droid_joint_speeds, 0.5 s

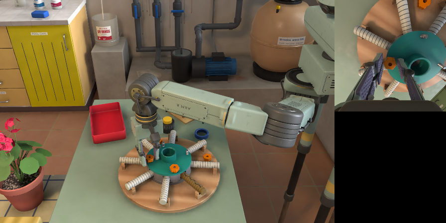R joints -67 111 87 90 69 93 -139, 733 176 92, 0 0 -100, -91 -41 0, 34. Torso joints 607. Base. Camera 626 929 775, 5 -83 -56, -100 -4 -2

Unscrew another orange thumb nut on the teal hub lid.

[0.02, -0.18, -0.17, -0.01, 0.17, 0.17, 2.20, 0.72, 0.000, 0.000, 0.000, 0.000]
